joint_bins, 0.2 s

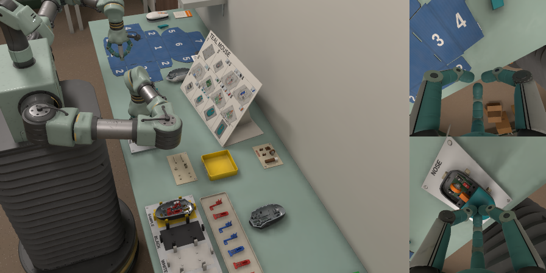R joints 83 21 -89 123 -133 113 54, 366 -43 68, 0 0 -100, -98 -19 0, 4, tips 0 -10 147, 9 5 147, -9 5 147. L joints 113 74 -111 124 -118 106 -80, 373 374 131, 0 -1 -100, -8 -100 1, 14, tips 0 15 132, 13 -8 132, -13 -7 133. Torso joints 315. Base. Camera 185 -1222 1175, 25 67 -70, 94 -33 1

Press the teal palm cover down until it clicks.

127 128 127 128 127 127 128 7 128 128 128 128 128 128 128 128 128 128 128 128 128 128 128 128 26 128 128 128 128 128 128 128 128 128 128 128 128 128
